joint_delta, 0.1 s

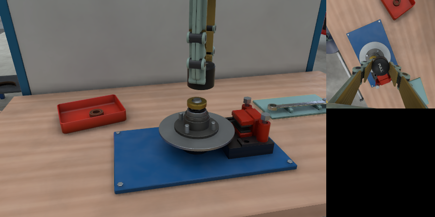R joints 36 36 97 0 46 84, 675 -470 197, 2 -1 -100, 87 -50 2, 56. Torso joints 145. Camera 144 -305 372, 89 -14 -44, -16 -99 -3

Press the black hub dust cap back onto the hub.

R501495526499493500496
